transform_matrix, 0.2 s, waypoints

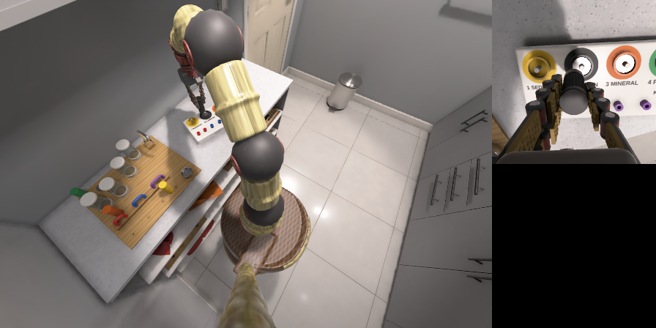R 586 -299 157, -1 1 -100, -33 -95 0, 30. Base. Camera 13 135 795, 25 -37 -89, -83 -55 0
matrix: 0.946 -0.325 -0.009 0.586 -0.325 -0.946 0.008 -0.299 -0.011 -0.005 -1.000 0.157; gripper: 0.030
base: 0.000 0.000 0.000

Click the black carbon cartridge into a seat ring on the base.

matrix: 0.945 -0.326 -0.007 0.591 -0.326 -0.945 -0.001 -0.316 -0.006 0.003 -1.000 0.145; gripper: 0.022
